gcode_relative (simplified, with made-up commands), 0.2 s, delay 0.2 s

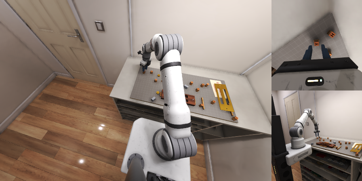R 657 252 923, 0 0 -100, 89 -45 0, 32. Base. Camera -9 168 1574, 52 14 -84, 26 -97 0

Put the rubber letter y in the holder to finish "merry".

G91 G1 X-0.7 Y0.4 Z-0.3
